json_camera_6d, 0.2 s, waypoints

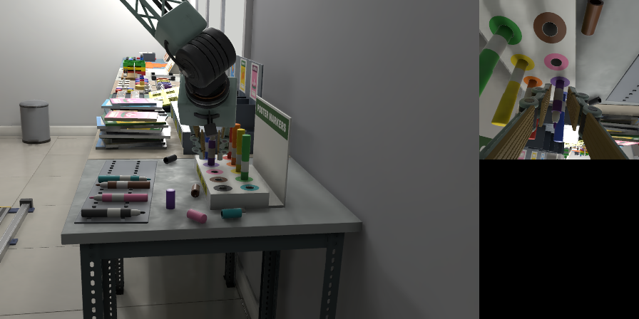R -70 -24 1203, -2 49 87, -100 -5 0, 32. Base. Camera 388, 4 -96 -27
{"arm": {"position": [-0.070, -0.024, 1.203], "rotation": [-0.042, 0.871, -0.490, -0.999, -0.048, 0.001], "gripper": 0.032}, "base": [0.000, 0.000, 0.000]}

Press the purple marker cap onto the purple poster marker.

{"arm": {"position": [-0.070, -0.025, 1.201], "rotation": [-0.042, 0.870, -0.491, -0.999, -0.048, 0.001], "gripper": 0.032}, "base": [0.000, 0.000, 0.000]}
